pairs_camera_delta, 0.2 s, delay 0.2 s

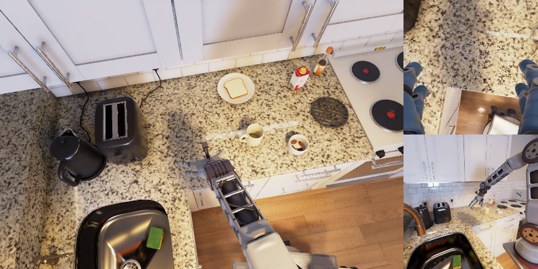R 11 109 973, -16 -3 99, 94 -29 15, 126, tips 18 -74 147, 18 74 147, -18 74 147, -18 -74 147. Base. Camera 1131, -4 -43 -90

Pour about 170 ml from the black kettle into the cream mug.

position x=+4 y=+15 z=+32 rotation rx=+0.0 ry=+0.1 rz=+0.0 thumb thumb_x=+0 thumb_y=+0 thumb_z=+0 ring ring_x=+0 ring_y=+0 ring_z=+0 | base forward=+0 left=+0 turn_left=+0.0
